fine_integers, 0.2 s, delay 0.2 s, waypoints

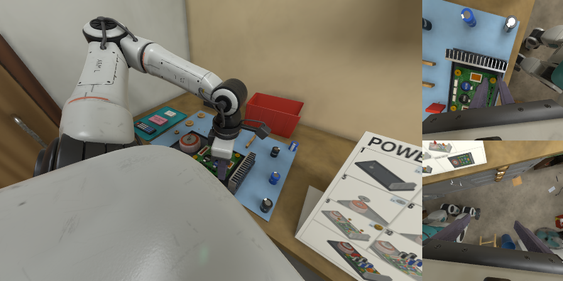R 275 -416 216, 0 0 -100, 0 -100 0, 128. L 296 284 53, 0 0 -100, -73 -68 0, 27. Base. Head 58 42. Camera 115 71 440, 40 63 -67, 84 -54 0
27499,-41608,21644,-31412,-23,1,12800,29586,28352,5317,-28765,12590,-12,2710,0,0,0,10038,7330

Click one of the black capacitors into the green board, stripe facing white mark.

27501,-41616,21643,-31412,-23,0,12800,29508,28242,5317,-28753,12539,-36,2710,-5,-8,-4,10018,7326
